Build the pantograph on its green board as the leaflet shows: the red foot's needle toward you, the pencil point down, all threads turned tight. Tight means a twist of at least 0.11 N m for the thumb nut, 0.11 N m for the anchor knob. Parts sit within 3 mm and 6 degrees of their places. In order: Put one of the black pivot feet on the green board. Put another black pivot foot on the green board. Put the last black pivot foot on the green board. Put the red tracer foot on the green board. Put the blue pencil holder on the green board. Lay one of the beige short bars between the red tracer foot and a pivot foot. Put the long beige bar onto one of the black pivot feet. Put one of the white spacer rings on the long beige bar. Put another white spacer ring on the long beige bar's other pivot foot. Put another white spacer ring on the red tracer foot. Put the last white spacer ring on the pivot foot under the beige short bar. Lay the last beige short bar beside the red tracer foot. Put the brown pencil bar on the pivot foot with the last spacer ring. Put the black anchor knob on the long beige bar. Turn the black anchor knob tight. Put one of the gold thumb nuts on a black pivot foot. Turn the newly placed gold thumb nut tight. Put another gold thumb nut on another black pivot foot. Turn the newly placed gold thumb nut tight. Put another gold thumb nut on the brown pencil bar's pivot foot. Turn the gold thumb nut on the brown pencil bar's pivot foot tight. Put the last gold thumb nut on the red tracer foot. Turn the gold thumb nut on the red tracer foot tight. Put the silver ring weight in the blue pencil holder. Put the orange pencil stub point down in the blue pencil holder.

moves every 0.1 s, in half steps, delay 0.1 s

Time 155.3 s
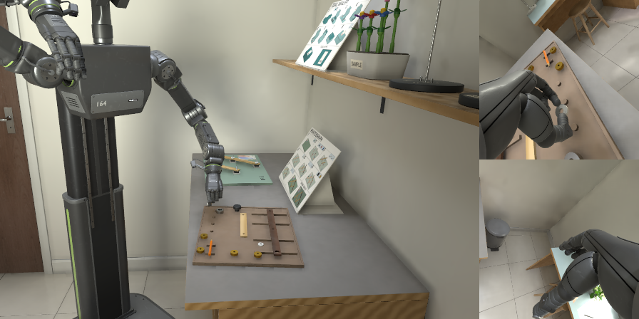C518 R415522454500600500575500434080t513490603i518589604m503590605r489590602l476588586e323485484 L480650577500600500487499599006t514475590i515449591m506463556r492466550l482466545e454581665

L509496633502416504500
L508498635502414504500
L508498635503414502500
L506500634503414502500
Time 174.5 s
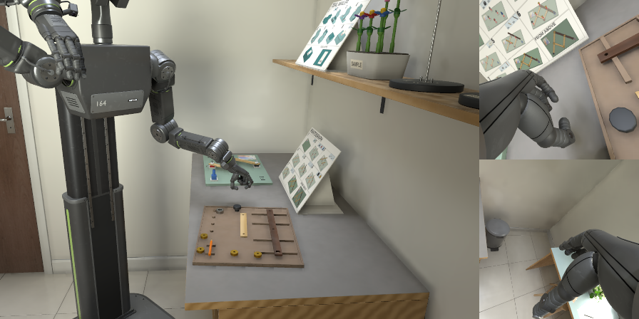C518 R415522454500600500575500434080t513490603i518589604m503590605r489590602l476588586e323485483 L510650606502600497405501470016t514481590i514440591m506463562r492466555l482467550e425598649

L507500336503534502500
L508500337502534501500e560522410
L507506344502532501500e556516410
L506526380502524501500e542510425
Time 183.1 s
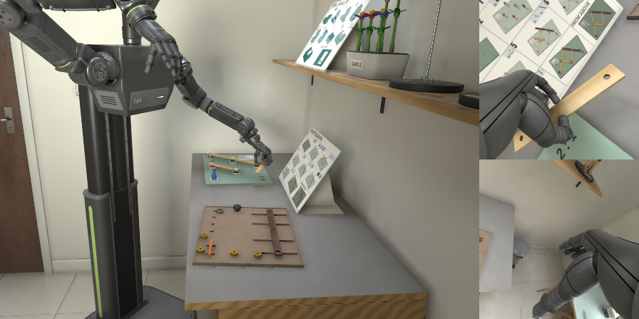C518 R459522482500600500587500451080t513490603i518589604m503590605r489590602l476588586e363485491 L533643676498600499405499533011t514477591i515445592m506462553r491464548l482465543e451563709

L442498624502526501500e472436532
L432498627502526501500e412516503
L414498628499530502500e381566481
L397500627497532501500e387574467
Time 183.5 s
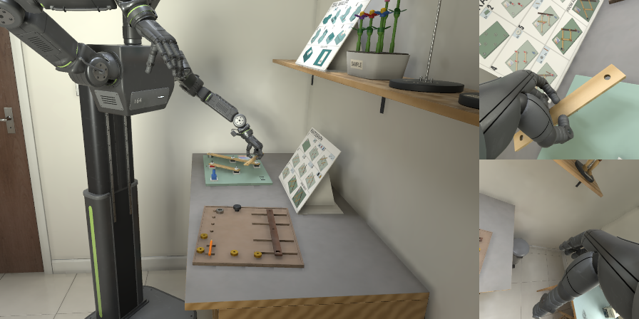C518 R460522482500600500587500451080t513490603i518589604m503590605r489590602l476588586e363485491 L524642696497600501411497546011t514477591i515445592m506462553r491464548l482465543e446556713

L385500623497530501500
L378502618499528502500e435534476
L379506614499526502500e456522481
L377518608501526503500
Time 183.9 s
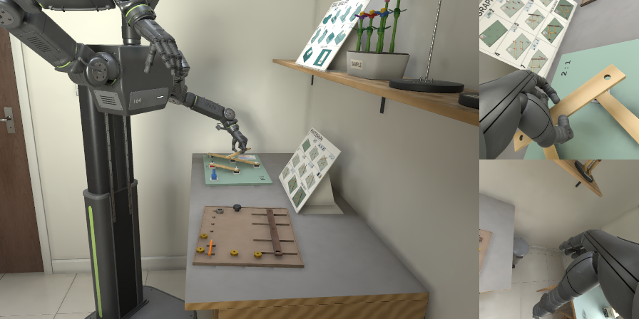C518 R459522482500600500587500451080t513490603i518589604m503590605r489590602l476588586e363485491 L504642719498600500421498561011t514477591i515445592m506462553r491464548l482465543e429565708

L392536592501522503500
L425558560501516503500
L459566529e545524492
L483548509
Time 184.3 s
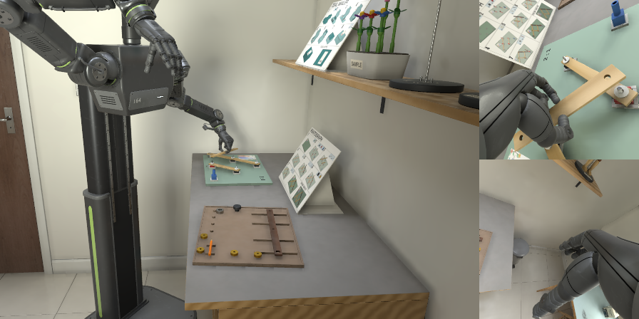C518 R459522482500600500587500451080t513490603i518589604m503590605r489590602l476588586e363485491 L486649734498600500428498570011t514477591i515445592m506462553r491464548l482465543e428569706

hold
hold
hold
hold
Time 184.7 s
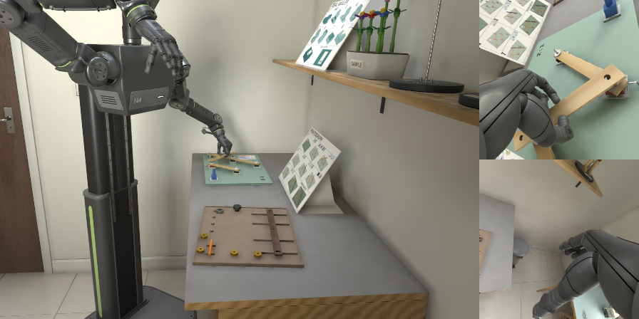C518 R459522482500600500587500451080t513490603i518589604m503590605r489590602l476588586e363485491 L485653734497600500429497570011t514477591i515445592m506462553r491464548l482465543e432571705

hold
hold
L499500497
hold
hold
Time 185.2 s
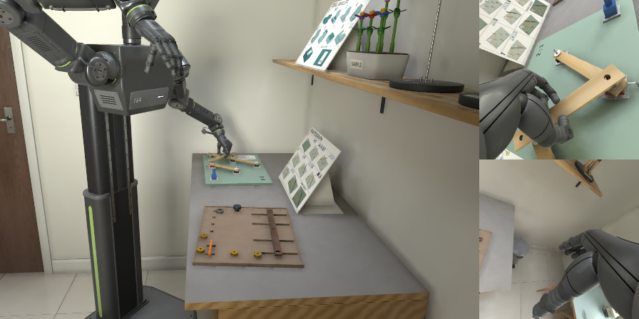C518 R459522482500600500587500451080t513490603i518589604m503590605r489590602l476588586e363485491 L485653734496600500429497570011t514477591i515445592m506462553r491464548l482465543e432571705

hold
L499498497501500503500
L500498496503496514500
L501498494506494517500
L500502496505496515500
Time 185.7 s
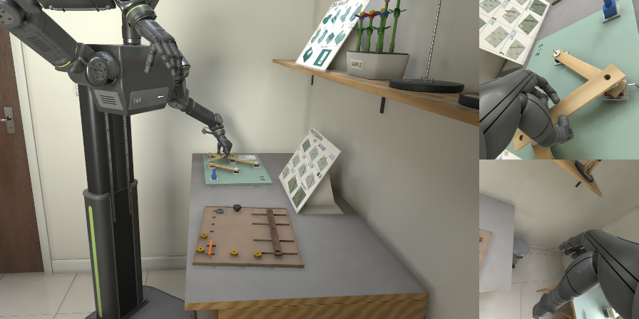C518 R459522482500600500587500451080t513490603i518589604m503590605r489590602l476588586e363485491 L485653734492600501428493569011t514477591i515445592m506462553r491464548l482465543e432570706

L499506497
L498508499
L498510499
L498510499
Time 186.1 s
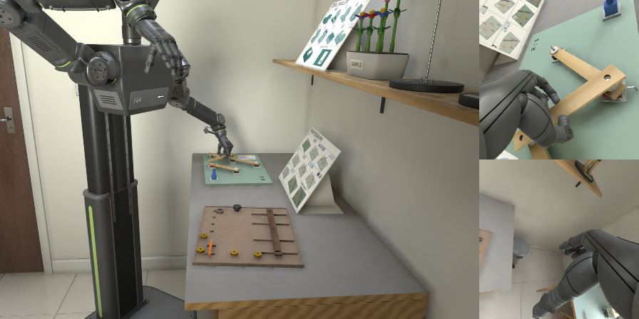C518 R459522482500600500587500451080t513490603i518589604m503590605r489590602l476588586e363485491 L485654733487599503428489568011t514477591i515445592m506462553r491464548l482465543e432570706

L500512500
L500512500
L498510499
L498506499
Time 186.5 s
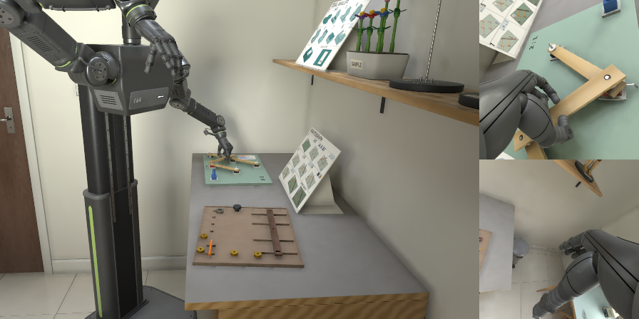C518 R459522482500600500587500451080t513490603i518589604m503590605r489590602l476588586e363485491 L485656733487599503428489568011t514477591i515445592m506462553r491464548l482465543e434571705

hold
hold
hold
Lt501494498i500506498
Lt500499500i500501500
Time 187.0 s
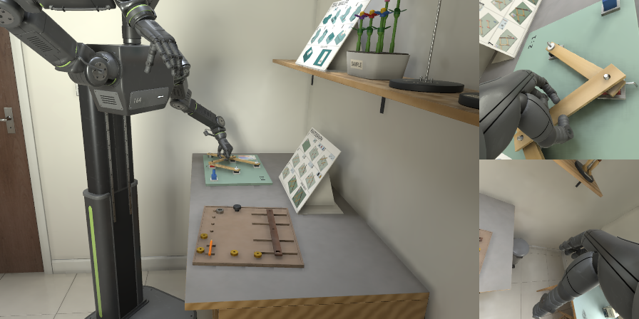C518 R459522482500600500587500451080t513490603i518589604m503590605r489590602l476588586e363485491 L485657733487599503428489568011t514477591i515445592m506462553r491464548l482465543e434572705

Lt500501500i500499500
Lt500502500i500498500
Lt500503500i500497500
Lt500503500i500496500
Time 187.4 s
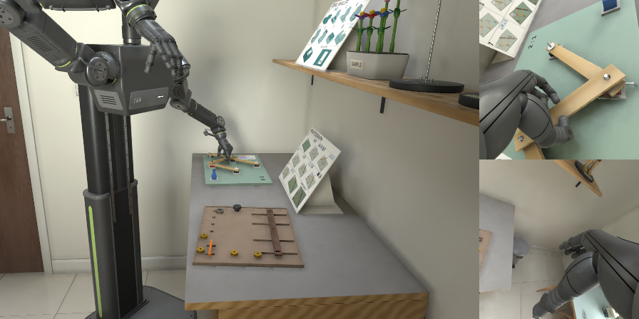C518 R459522482500600500587500451080t513490603i518589604m503590605r489590602l476588586e363485491 L485657733487599503428489568012t514478591i515444592m506462553r491464548l482465543e434571705

Lt500503500m500501504r500501504l500501503
Li499498500m500500505r500501503
Lm500500505r501503504l501502503
Lm500500505r501502503l501501503
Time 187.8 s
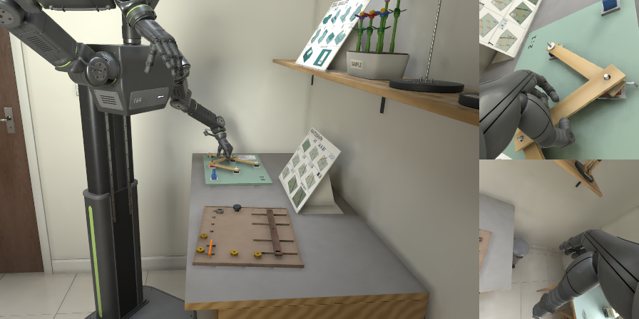C518 R459522482500600500587500451080t513490603i518589604m503590605r489590602l476588586e363485491 L485657733487599503428489568017t514481591i514440592m506463557r491465551l482466546e434571705

L500490500m500501504l500500503
L500470500r500500502
L498458499m500500502
L497466498r499499502l500500501
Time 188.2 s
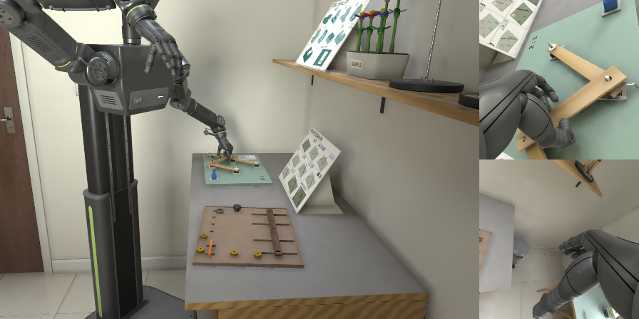C518 R459522482500600500587500451080t513490603i518589604m503590605r489590602l476588586e363485491 L485654733487599503428489568017t514482591i514440592m506464561r492467554l482467549e432569706

hold
hold
hold
hold
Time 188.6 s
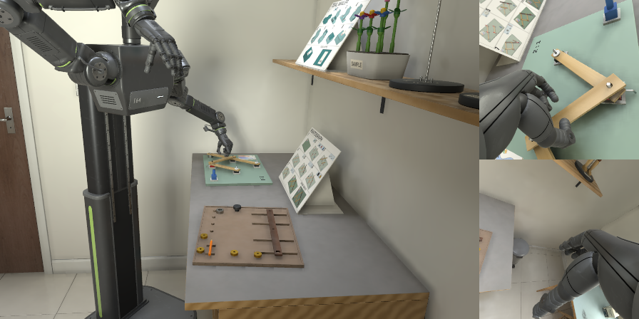C518 R459522482500600500587500451080t513490603i518589604m503590605r489590602l476588586e363485491 L485651733487599503428489568017t514482591i514440592m506463562r491466555l482467550e430568706

Lt500501502i500497503m499500502
Lt500507509i500490510m499498515
Lt501518513i501479512m499482534
Lt499525510i504477508m500462537
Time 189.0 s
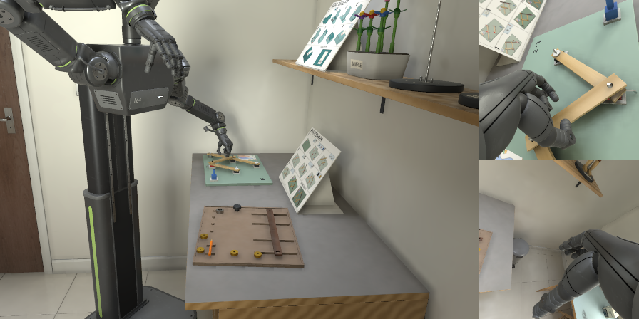C518 R459522482500600500587500451080t513490603i518589604m503590605r489590602l476588586e363485491 L485651733487599503428489568025t514486597i514432600m505463572r491466555l482467550e430568706

Lt499521504i505486503m501454527
Lt498512499i502493499m501464509
Li503497500m501480501
hold
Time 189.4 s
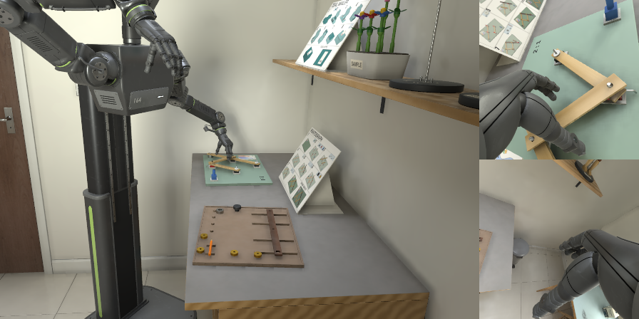C518 R459522482500600500587500451080t513490603i518589604m503590605r489590602l476588586e363485491 L485651733487599503428489568080t513509604i518413605m505419606r491466555l482467550e430568706

hold
Lm500499500
hold
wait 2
L511468490t500490501i500508501m500505500
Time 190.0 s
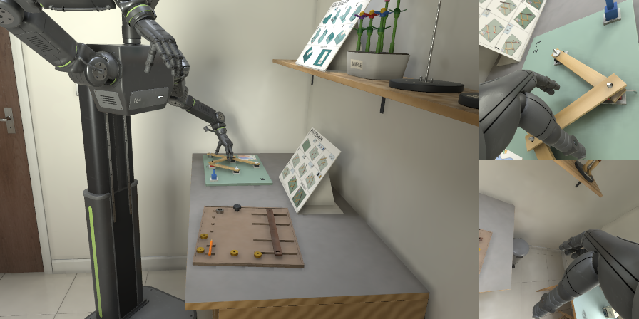C518 R459522482500600500587500451080t513490603i518589604m503590605r489590602l476588586e363485491 L485651733487599503428489568081t512510603i520411604m505410605r491466555l482467550e430568706

L526440471498498499500t500485501i500513501m500511500
L557440436498494499500t500485501i500514501m500512500e472498497
L584462406499490497500t500487500i500511500m500512500e490524485
L604484385499488497500t500487500i500511500m500512500e515534483
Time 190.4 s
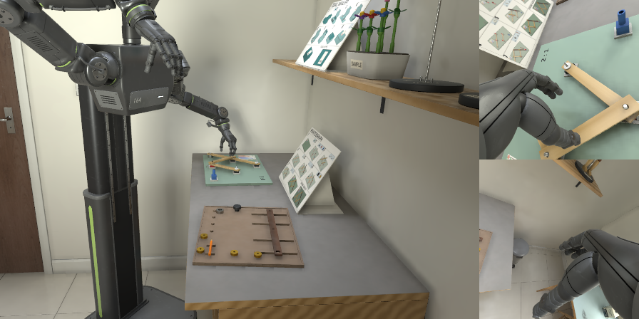C518 R459522482500600500587500451080t513490603i518589604m503590605r489590602l476588586e363485491 L494643724488599502426489566056t513494604i520427606m505423605r491466555l482467550e426567706

L610494377500488496500t500493500i500511500m500512500e536524491
L611498373498488496500t500494500i500505500m500510500
L607498368499488495500i500504500m500505500
L600498364498486496500t500499500m500501500
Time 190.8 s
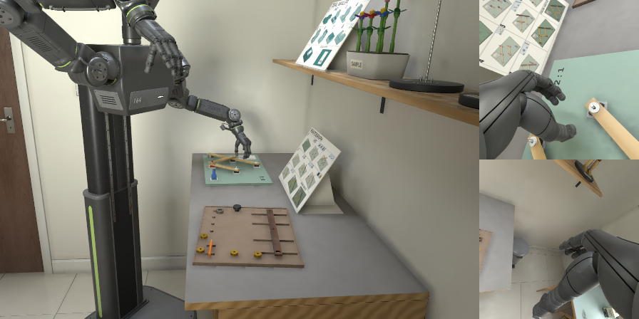C518 R459522482500600500587500451080t513490603i518589604m503590605r489590602l476588586e363485491 L512642705489599502422490561037t512486604i520436606m505435605r491466555l482467550e431570705

L595498361499486495500t501494499i500506499m500503499r500500499l501500499e569516490
L588498357499486495500t500499500i500502500m500501500r501500500l501500500
L582498354499486495500i500499500m500501500
L573498350499486495500r500500501
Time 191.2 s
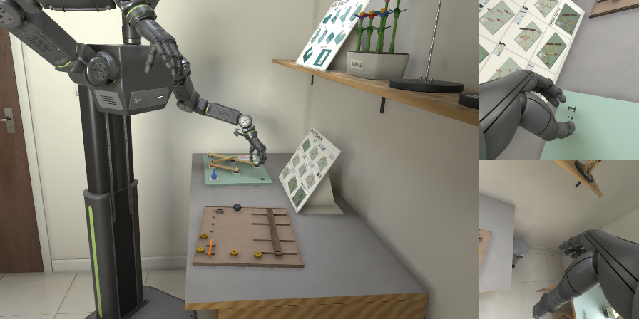C518 R459522482500600500587500451080t513490603i518589604m503590605r489590602l476588586e363485491 L529642680491600501416492554031t513482604i520439605m505437605r492466555l482467549e443573703

L568498347499484495500
L558498344500482496500t500501500
L550498339499482497500
L539498337499482497500
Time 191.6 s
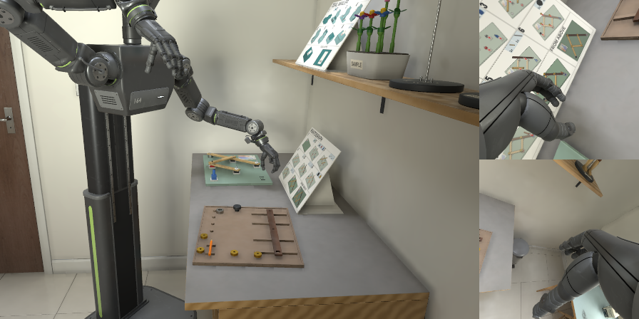C518 R459522482500600500587500451080t513490603i518589604m503590605r489590602l476588586e363485491 L541642653493600500411494546034t513484604i520437605m505437605r492466556l482467550e455582694

L531498335499480495500
L520498333500480496500
L511498332500480496500
L500498332500478496500
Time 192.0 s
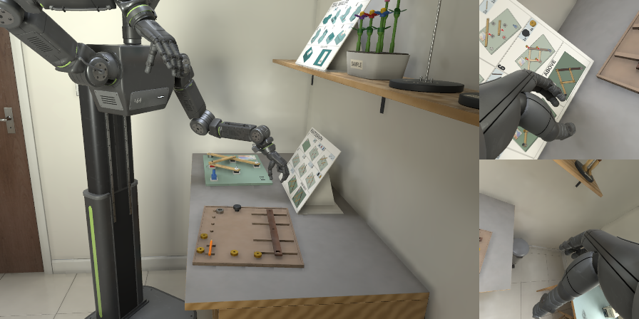C518 R459522481500600500587500451080t513490603i518589604m503590605r489590602l476588586e363485491 L547642623495600499406495534034t513484604i520437605m505437605r492466556l482467550e464594674

L493498333500478496500
L484496332500478496500
L476496332500478496500e523502379
L468496334500476496500e540486401
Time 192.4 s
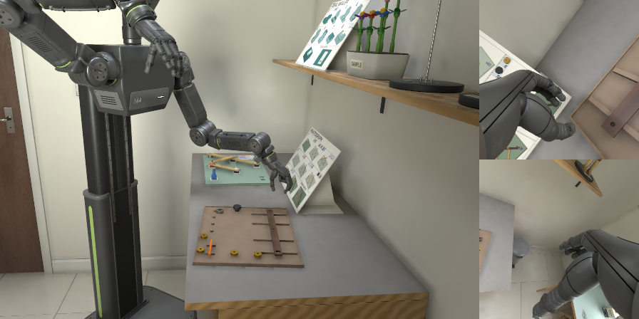C518 R459522481500600500587500451080t513490603i518589604m503590605r489590602l476588586e363485491 L546642589497600499402497519034t513484604i520437605m505437605r492466556l482467550e468600644

L465498340500476496500e545474401
L462506345500476496500e527472381
L464516353499478497500
L470538389499484497500
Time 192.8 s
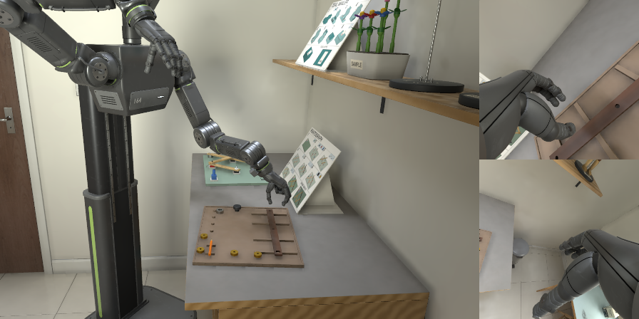C518 R459522481500600500587500451080t513490603i518589604m503590605r489590602l476588586e363485491 L541643563499600500400499506034t513484604i520437605m505437605r492466556l482467550e473597630

L480554432500490500500e510470429
L490544473e514480469
L498522496e512490491
L500506504498500499500e504496498
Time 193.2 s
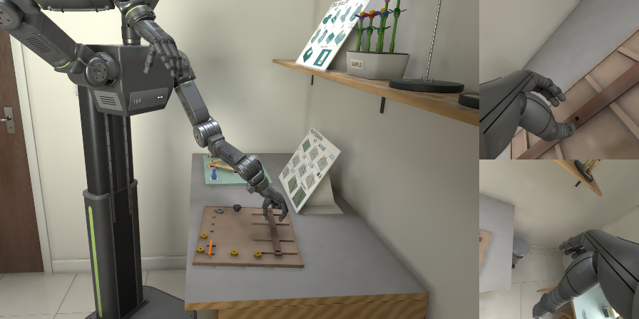C518 R459522481500600500587500451080t513490603i518589604m503590605r489590602l476588586e363485491 L538651551500600501400500500034t513484604i520437605m505437605r492466556l482467550e474592614

hold
hold
L499524502
L500550504500498500500e514486485
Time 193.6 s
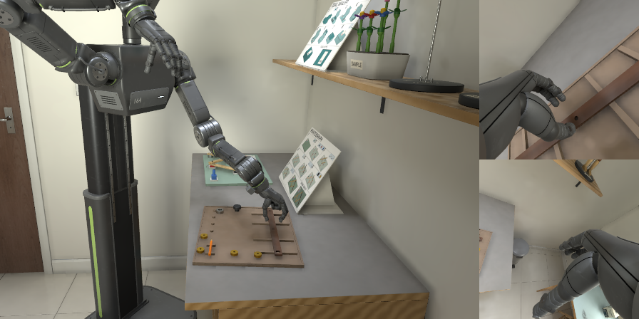C518 R459522481500600500587500451080t513490603i518589604m503590605r489590602l476588586e363485491 L538651551500600500400500500034t513484604i520437605m505437605r492466556l482467550e475591614

L500556504e520480482
L501546505e519480483
L501524505e512486488
hold
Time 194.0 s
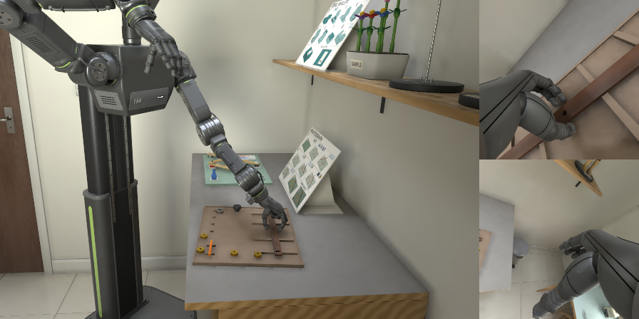C518 R459522481500600500587500451080t513490603i518589604m503590605r489590602l476588586e363485491 L538661551500600500400500499034t513484604i520437605m505437605r492466556l482467550e478588611

L498500503
hold
hold
hold
hold
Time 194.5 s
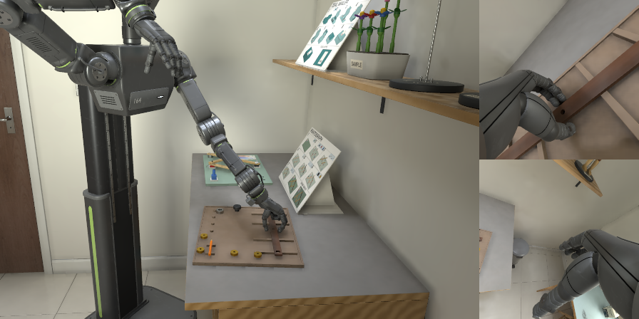C518 R459522481500600500587500451080t513490603i518589604m503590605r489590602l476588586e363485491 L538661551500600500400500499034t513484604i520437605m505437605r492466556l482467550e478588611

L500498504
hold
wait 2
Lt500495500i500505500m500505500
hold
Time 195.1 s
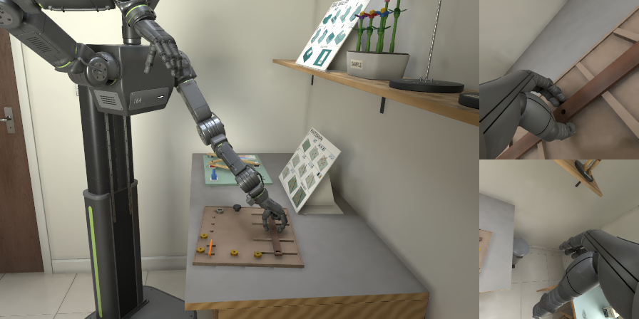C518 R459522481500600500587500451080t513490603i518589604m503590605r489590602l476588586e363485491 L538661551500600500400500499034t513484604i520437605m505437605r492466556l482467550e478588611

Lt500495500i500505500m500505500
L498496503t500496500i500505500m500505500
Lt500496500i500505500m500505500
Lt500499500i500506500m500505500
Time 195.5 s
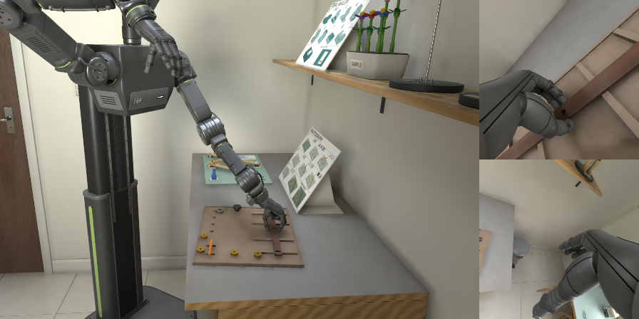C518 R459522481500600500587500451080t513490603i518589604m503590605r489590602l476588586e363485491 L538661551500600500400500499022t513479605i520444606m505444605r492466556l482467550e478589612

Lt500497499i500502499m500501499
Lt501490497i499503498m500503498r500500498l500500499
Lt502484496i499505498m500504498l500500498
Lt501484496m499506498r500500497
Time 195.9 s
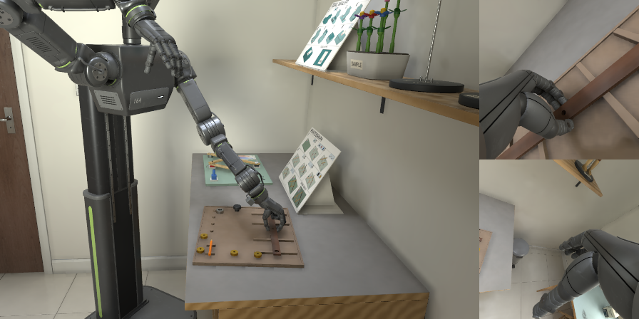C518 R459522481500600500587500451080t513490603i518589604m503590605r489590602l476588586e363485491 L538661551500600500400500499020t513477604i520445605m506445605r492466554l482467549e478589612

L500490504i499507498l501500498
L500474504i499509498m499507497r500500498l501500498
L500458504t501487496r500500498
L499444502i499508498r500500498l500500498
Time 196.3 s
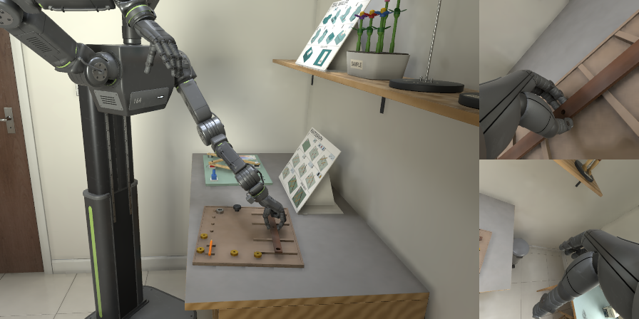C518 R459522481500600500587500451080t513490603i518589604m503590605r489590602l476588586e363485491 L538659552500600500400500499019t513477604i520445605m505445605r492466552l483467547e478589613

L499448502
L498468503t501486496r500500498l500500498
hold
hold
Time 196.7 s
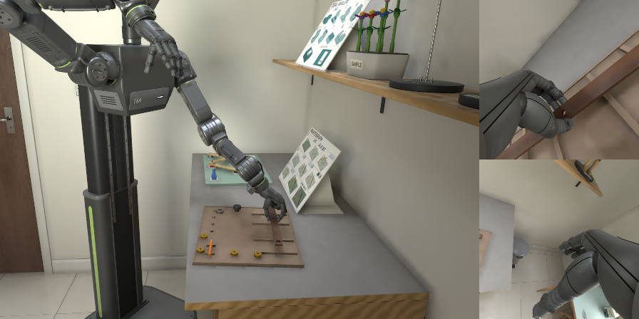C518 R459522481500600500587500451080t513490603i518589604m503590605r489590602l476588586e363485491 L538651552500600500400500499019t512477604i520445605m505445605r492467550l482467545e478590617

Lr500499498l500499499
hold
L501480503
L500448504
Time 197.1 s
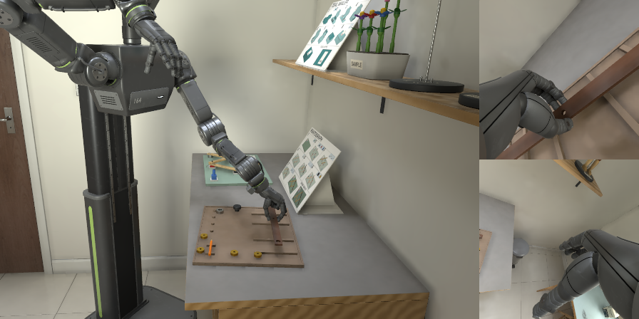C518 R459522481500600500587500451080t513490603i518589604m503590605r489590602l476588586e363485491 L538651551500600500400500499019t512477604i520445605m505445605r492466548l482466544e478590617

L497418524500504500500
L490398557499512502500
L484410597499520502500e487534611
L480442635500528500500e476534642
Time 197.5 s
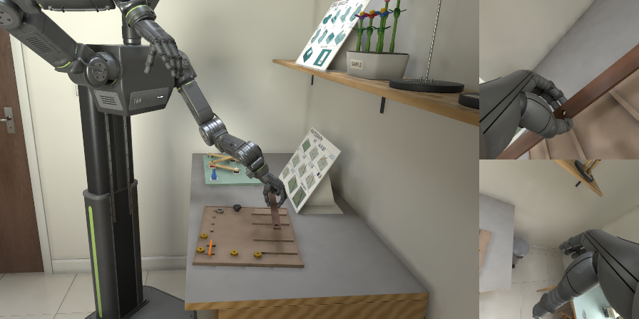C518 R459522481500600500587500451080t513490603i518589604m503590605r489590602l476588586e363485491 L537637557500600500400500503019t512477604i520445605m505445605r492466548l482466544e479592624

L479474657500532500500e472520665
L473492666500534500500e474498680
L472498665500532500500e475476683
L469502665500530500500
